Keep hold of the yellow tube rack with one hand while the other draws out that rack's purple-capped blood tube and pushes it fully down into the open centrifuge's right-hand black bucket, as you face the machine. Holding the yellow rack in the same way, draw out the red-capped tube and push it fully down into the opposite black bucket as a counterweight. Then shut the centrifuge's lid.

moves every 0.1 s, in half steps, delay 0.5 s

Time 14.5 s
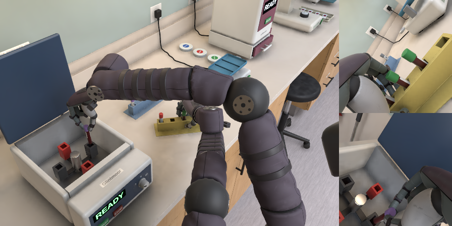C541 R441673434500600500405500530000t515530639i515553641m507538565r490536557l477535552e548607386 L524709483467589532504535407027t515481639i521439640m504439640r487440636l473441621e527649350

R500502500493500501500
R499504497
R501508498
R500512496
R502516496
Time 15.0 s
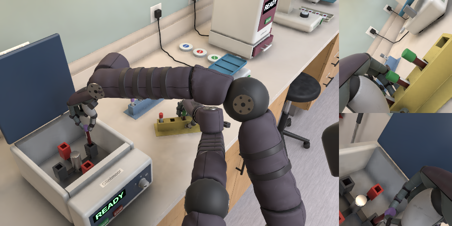C541 R441673434499600496405500530000t515530639i515553641m507538565r490536557l477535552e548608387 L524709483467589532504535407028t515481639i521439640m504438640r488440636l473441621e527649350

R499522497
R501528498
R500538496
R500542496
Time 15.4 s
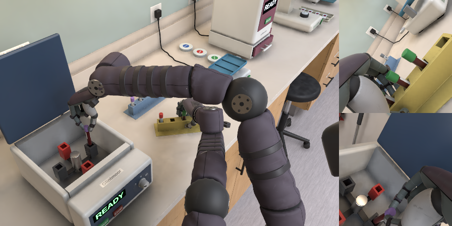C541 R441674434499600494405501530000t515530639i515553641m507538565r490536557l477535552e547608388 L524709483467589532504536407028t515481639i521439640m504438640r488440636l473441621e527649350

R500538496
R501532498i502489495
R501524498
R501516498
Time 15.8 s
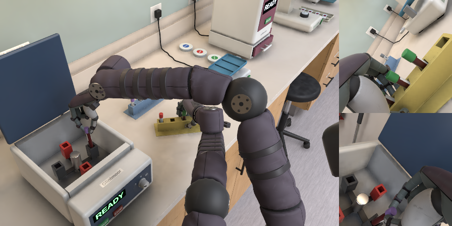C541 R441678434499600494405501530000t515530639i515553641m507538565r490536557l477535552e547609388 L524709483467589532504536407028t515481639i521439640m504438640r488440636l473441621e527649350

R499512497
hold
hold
hold
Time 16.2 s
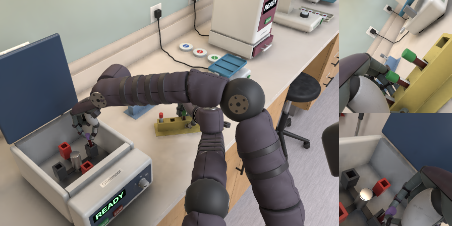C541 R441685434499600494405501530000t516530639i515553641m507538565r490536557l477535552e546610389 L524709483467589532504536407028t515481639i521439640m504438640r488440636l473441621e527649350

hold
R503500495
R504502493
R504504493
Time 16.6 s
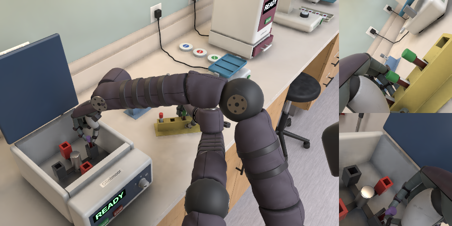C541 R441687434499600494405501530000t515530639i516553640m507538565r490536557l477535552e546610389 L524709483467589532504536407028t515481639i521439640m504438640r488440636l473441621e527649350

R503504495
R502504496
hold
hold
R500502496t501507498i501493497
